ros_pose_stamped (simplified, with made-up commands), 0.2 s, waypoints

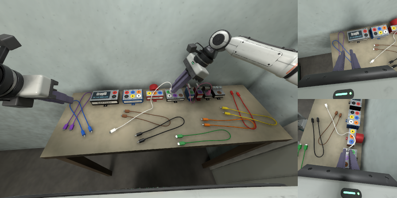R 532 -142 955, -2 50 -87, 100 3 0, 12. L 411 291 1034, 47 0 -88, 0 -100 -1, 21. Base. Head -2 50. Camera 147 -3 1338, 65 -3 -76, -4 -100 0
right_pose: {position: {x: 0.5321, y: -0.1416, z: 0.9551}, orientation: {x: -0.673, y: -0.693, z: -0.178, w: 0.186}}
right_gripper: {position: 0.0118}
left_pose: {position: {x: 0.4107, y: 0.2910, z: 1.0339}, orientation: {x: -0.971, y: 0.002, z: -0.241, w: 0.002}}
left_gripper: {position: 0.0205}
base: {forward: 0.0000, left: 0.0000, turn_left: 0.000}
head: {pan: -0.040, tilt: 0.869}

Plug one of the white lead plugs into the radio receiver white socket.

right_pose: {position: {x: 0.5324, y: -0.1420, z: 0.9424}, orientation: {x: -0.674, y: -0.693, z: -0.180, w: 0.184}}
right_gripper: {position: 0.0000}
left_pose: {position: {x: 0.4106, y: 0.2910, z: 1.0338}, orientation: {x: -0.971, y: 0.002, z: -0.241, w: 0.002}}
